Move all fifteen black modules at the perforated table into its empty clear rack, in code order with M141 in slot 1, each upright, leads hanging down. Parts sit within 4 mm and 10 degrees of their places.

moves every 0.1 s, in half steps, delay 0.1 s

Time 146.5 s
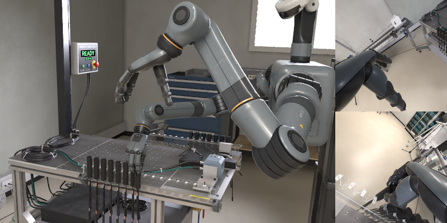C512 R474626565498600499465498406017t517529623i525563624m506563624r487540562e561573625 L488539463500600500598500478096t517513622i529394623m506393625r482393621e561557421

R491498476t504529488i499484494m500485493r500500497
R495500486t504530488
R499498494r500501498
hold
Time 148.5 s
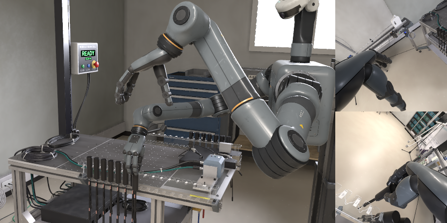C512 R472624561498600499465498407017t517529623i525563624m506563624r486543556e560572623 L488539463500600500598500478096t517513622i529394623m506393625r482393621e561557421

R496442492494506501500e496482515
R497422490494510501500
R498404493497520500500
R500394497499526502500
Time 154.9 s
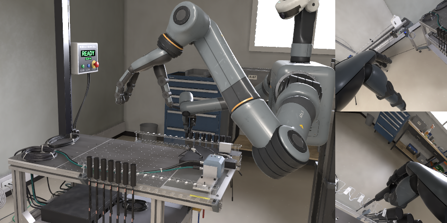C512 R530627718498600502534499594017t517529623i525563624m506563624r486543556e607568657 L488539463500600500598500478096t517513622i529394623m506393625r482393621e561557421

hold
hold
hold
hold
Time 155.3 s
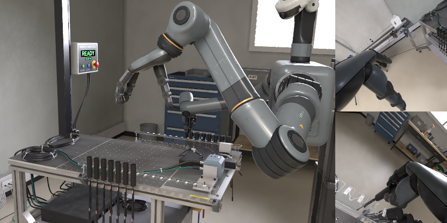C512 R531627718498600502534499594017t517529623i525563624m506563624r486543556e607568657 L488539463500600500598500478096t517513622i529394623m506393625r482393621e560557421

hold
hold
hold
hold
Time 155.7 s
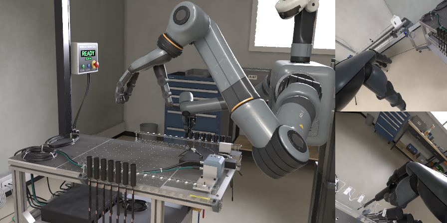C512 R531627718498600502534499594017t517529623i525563624m506563624r486543556e607568657 L488539463500600500598500478096t517513622i529394623m506393625r482393621e560557421

R497498490
R496498479502500501500
R492498471
R490500470
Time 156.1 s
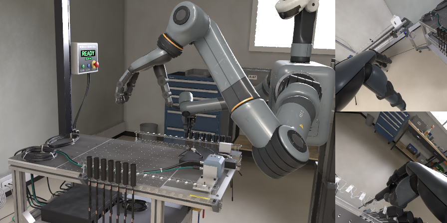C512 R530627715497600503534498594017t517529623i525563624m506563624r486543556e608569657 L488539463500600500598500478096t517513622i529394623m506393625r482393621e560557421

R489500471
R491500476
R495504484
R497508490
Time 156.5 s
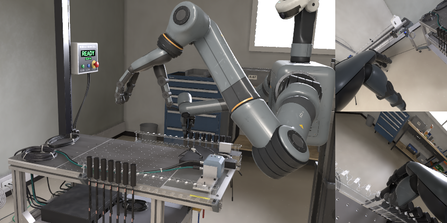C512 R528627709497600503534498594017t517529623i525563624m506563624r486543556e607570656 L488539463500600500598500478096t517513622i529394623m506393625r482393621e560557421

R498504496
R498500499
hold
hold
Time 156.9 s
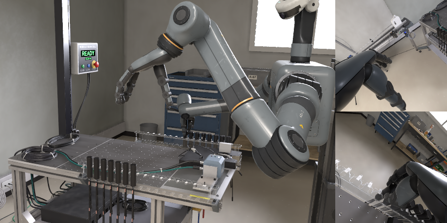C512 R527628709497600503535498594017t517529623i525563624m506563624r486543556e607571656 L488539463500600500598500478096t517513622i529394623m506393625r482393621e560557421

hold
hold
hold
hold
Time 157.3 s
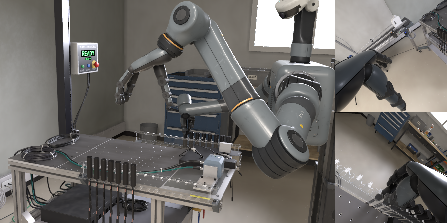C512 R527628709497600503534499594017t517529623i525563624m506563624r486543556e607571656 L488539463500600500598500478096t517513622i529394623m506393625r482393621e560557421

Rt501516495i499490496m500492496
R500500500500502500500t500504499i500498499m500498499
Rt500499500i500501500m500501500
R501496498500500500500t500499500i500502500m500501500
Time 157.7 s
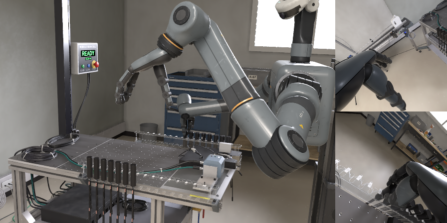C512 R527628709497600503535499594020t516527623i525564624m506564624r486543556e607571656 L488539463500600500598500478096t517513622i529394623m506393625r482393621e560557421

R501484498500498500500t500499500i500502500m500502500
R500470500t500499500i500502500m500502500
R498448496500496500500t501494500i501506500m500508500r500499503e507476513
R494434485500490500500t501489500i501512500m500512500r500499505
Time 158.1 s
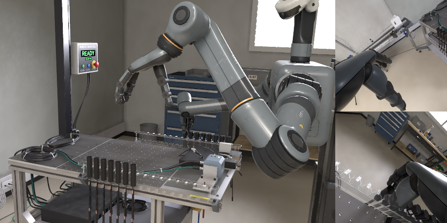C512 R527623708497600502534499594024t516526623i525567624m506566624r486543556e608568657 L488539463500600500598500478096t517513622i529394623m506393625r482393621e560557421

R481438453500468500500t500486500i501515500m500515500r500499505
R466456419498446499500r500499505
R459466403500436497500r500499505
R455470398498432499500m500502500r500499504e523478510
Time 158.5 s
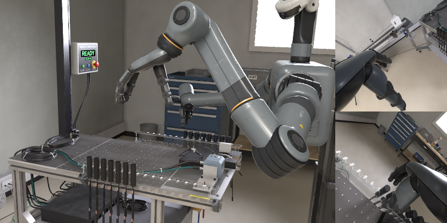C512 R522611696497600502506498600053t516512623i527582624m506582624r487541563e614564659 L488539463500600500598500478096t517513622i529394623m506393625r482393621e560557421

R455474398498430499500r500499503e518476509
R455480400498430499500e508482506
R454482399498430499500e502488504
R455484398497430500500e493492502
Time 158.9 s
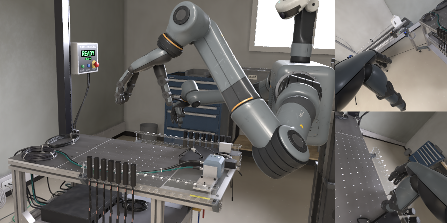C512 R512606674497600502455497589055t516511623i527583624m506583624r487540567e616560661 L488539463500600500598500478096t517513622i529394623m506393625r482393621e560557421

R454488399497430500500e489494501
R454492399497430500500
R454496399498430499500
R455500398498430499500
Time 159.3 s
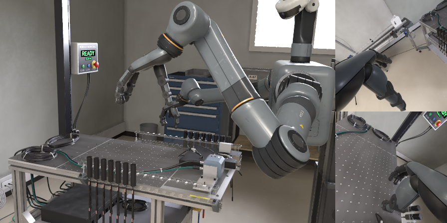C512 R502603652497600501416498555055t516511623i527583624m506583624r487540567e612560661 L488539463500600500598500478096t517513622i529394623m506393625r482393621e561557421

R453502396497430500500
R452506398497430500500
R454510399497432500500
R455512398497430500500
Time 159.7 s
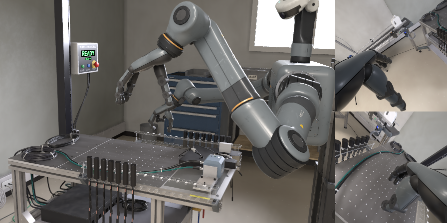C512 R492604629498600500400498505055t516511623i527583624m506583624r487540567e602562659 L488539463500600500598500478096t517513622i529394623m506393625r482393621e561557421

R454516399499430502500
R454518399499430502500
R453522396498430499500
R453524396500430500500
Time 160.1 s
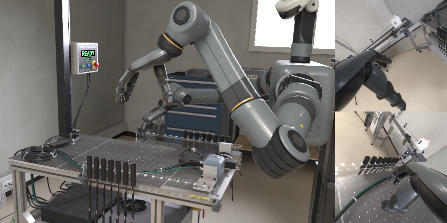C512 R483607607498600499411498455055t516511623i527583624m506583624r487540567e585565652 L488539463500600500598500478096t517513622i529394623m506393625r482393621e561557421

R454528399499432502500
R456530403499434502500
R462526415499442502500
R469522429499452502500
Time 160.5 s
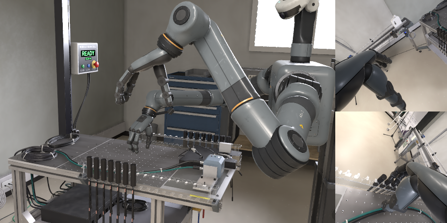C512 R472614584498600499448498415055t516511623i527583624m506583624r487540567e566566638 L488539463500600500598500478096t517513622i529394623m506393625r482393621e561557421

R480518450500466500500
R489512469500478500500
R494504485499488502500
R498500496
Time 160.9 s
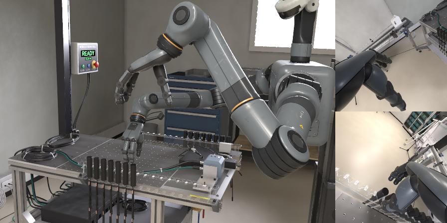C512 R469617575499600499465498406055t516511623i527583624m506583624r487540567e559565629 L488539463500600500598500478096t517513622i529394623m506393625r482393621e561557421

hold
hold
R500510500t500504500i500497500m500497500
R500522500502502501500t500510500i499491500m500492500
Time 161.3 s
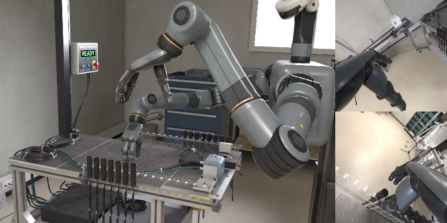C512 R469617576498600499465498406055t516511623i527582624m506583624r487540567e559566629 L488539463500600500598500478096t517513622i529394623m506393625r482393621e561557421

R500534500t500513500i499488500m500488500
R502542501t500511500i499488500m500488500e498508493
R502538501t501509500i499489500m500488500
R500526500500500500500t500508500i499490500m500489500
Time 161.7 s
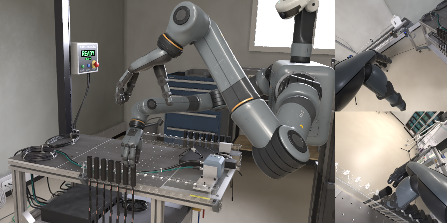C512 R469625576498600499465499406029t516524623i526569624m506569625r487540567e559568628 L488539463500600500598500478096t517513622i529394623m506393625r482393621e560557421

R501514498t500508500i500496500m500495500
Rt501502499m500498499
R498498493t502516495i499492497m500493496r500501498
R492494481t504528489i499485495m500487494r500500497
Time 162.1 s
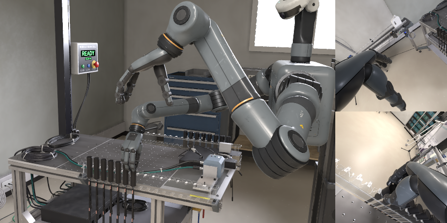C512 R469627575498600499464499407020t517527623i525564625m506563624r487540567e559568627 L488539463500600500598500478096t517513622i529394623m506393625r482393621e560557421

R489490474t504532487i499483494m500485493r500500497
R489490471t504532487i498481494m500484493r500500497
R489492471i498481493r500500497
R491496473r500500497
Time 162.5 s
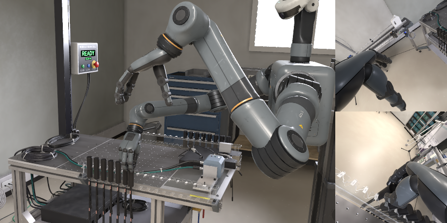C512 R466626569498600499465499406017t517529623i525563625m506562624r487540562e556567623 L488539463500600500598500478096t517513622i529394623m506393625r482393621e560557421

R489496474t504530488i499483494m500485493r500500497
R491496476t504528489i499484494m500486494
R495498484t504527490i499485495m500487494r500501497
R499500494t503526491
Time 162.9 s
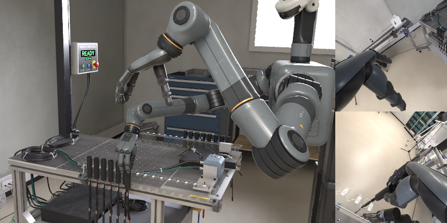C512 R464625564498600499465499406017t517529623i525563625m506562624r487540559e554567619 L488539463500600500598500478096t517513622i529394623m506393625r482393621e560557421

Rt503525491i499486495m500488495
Rt503524491r500501499
Rt503523492
Rm500489495r500501499
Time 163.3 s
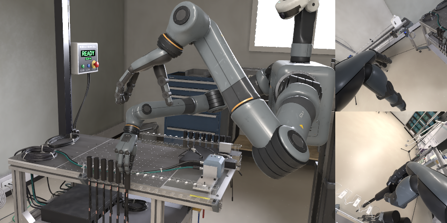C512 R464625564498600499465499406017t517529623i525563625m506562624r487542557e554567619 L488539463500600500598500478096t517513622i529394623m506393625r482393621e560557421

hold
hold
hold
hold
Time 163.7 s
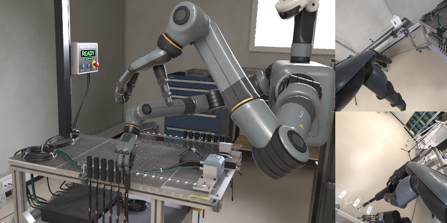C512 R464625564498600499465499406017t517529623i525563625m506562624r486543556e554567619 L488539463500600500598500478096t517513622i529394623m506393625r482393621e560557421

hold
hold
hold
hold
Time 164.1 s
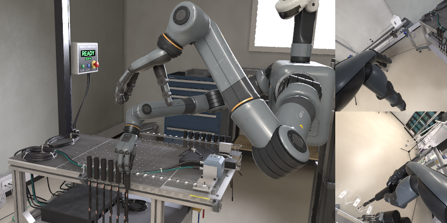C512 R464625564498600499465499406017t517529623i525563625m506562624r486543556e554567619 L488539463500600500598500478096t517513622i529394623m506393625r482393621e560557421

R500484497500502500500
R498466493498504499500
R496442492496506499500
R496422489496510499500
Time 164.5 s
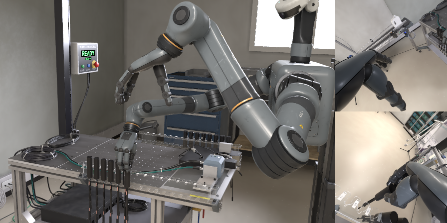C512 R464621563499600498463498407017t517529623i525563625m506562624r486543556e554565620 L488539463500600500598500478096t517513622i529394623m506393625r482393621e560557421

R498404493498518499500
R501396498500526500500e502464537
R503390500500530500500
R502390501498530499500
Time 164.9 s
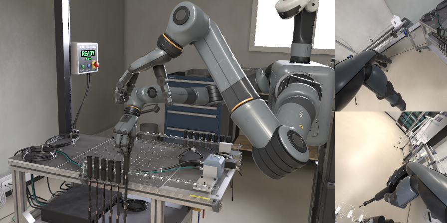C512 R464599562498600497449497414017t517529623i525563625m506562624r486543556e554558627 L488539463500600500598500478096t517513622i529394623m506393625r482393621e560557421

R500390500498530499500
R502392501500530500500
R502390501500530500500
R502390501500530500500
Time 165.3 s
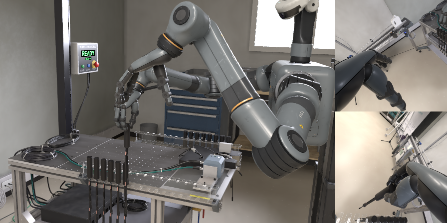C512 R464573562498600496429496430017t517529623i525563625m506562624r486543556e553550631 L488539463500600500598500478096t517513622i529394623m506393625r482393621e560557421

R504390505500530500500
R506392515500532500500e494448505
R512398527500534500500e502446514
R516408542500536500500
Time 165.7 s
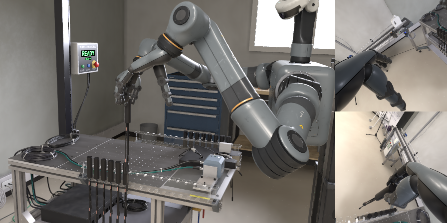C512 R465552564497600496416496446017t517529623i525563625m506562624r486543556e552539632 L488539463500600500598500478096t517513622i529394623m506393625r482393621e560557421

R524422561498538499500
R530440576498538499500
R535458590500536500500
R536476598501534498500
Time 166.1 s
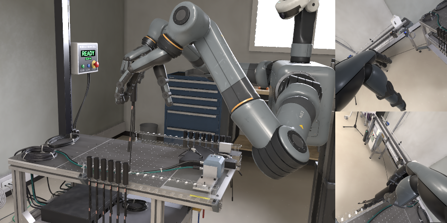C512 R471537578496600496404495472017t517529623i525563625m506562624r486543556e559534640 L488539463500600500598500478096t517513622i529394623m506393625r482393621e560557421

R538490602501532498500
R539498603501530498500
R538500602500528497500
R538500602500528497500e563496546
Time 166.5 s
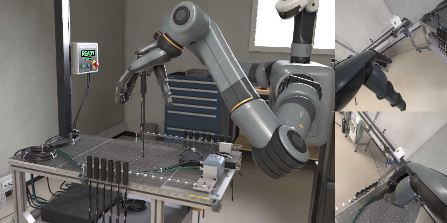C512 R479535601496600497400496496017t517529623i525563625m506562624r486543556e571534651 L488539463500600500598500478096t517513622i529394623m506393625r482393621e560557421

R539500603501528498500e568490542
R539500603501528498500
R538500602500530500500
R539500600498530499500
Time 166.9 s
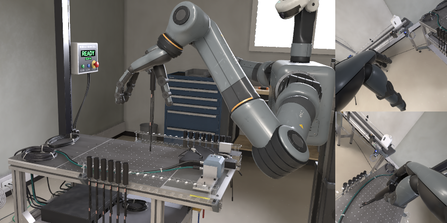C512 R488535623496600497402496517017t517529623i525563625m506562624r486543556e586532659 L488539463500600500598500478096t517513622i529394623m506393625r482393621e561557421

R538500602500530497500
R538500602501528498500
R539500600501528498500
R539498600500530500500
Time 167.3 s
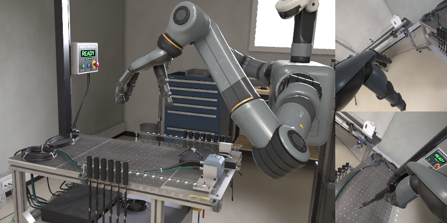C512 R497535648496600497409497541017t517529623i525563625m506562624r486543556e600530663 L488539463500600500598500478096t517513622i529394623m506393625r482393621e561557421

R539498603500530500500e556474505
R539500603501530498500e552470502
R538500602501530498500
R538500602500528500500
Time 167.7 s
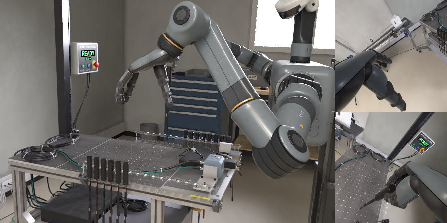C512 R504535668496600498419498558017t517529623i525563625m506562624r486543556e611524664 L488539463500600500598500478096t517513622i529394623m506393625r482393621e561557421

R539500603500528500500
R541498602501530498500
R539498600501530498500
R536500601500530500500
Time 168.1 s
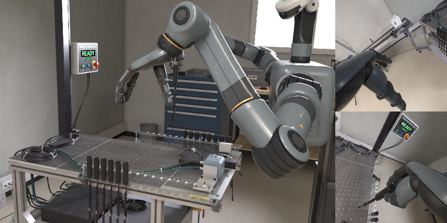C512 R513535690496600498433498575017t517529623i525563625m506562624r486543556e617520663 L488539463500600500598500478096t517513622i529394623m506393625r482393621e561557421

R537508599500530500500
R537518596501532498500
R534534591501536498500
R529552577501538498500
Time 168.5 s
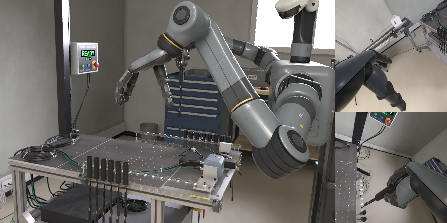C512 R522539714495600498456499590017t517529623i525563625m506562624r486543556e616522663 L488539463500600500598500478096t517513622i529394623m506393625r482393621e561557421

R521572559501538498500
R514588541501538498500
R506600522503536500500e492526504
R501608508503532500500
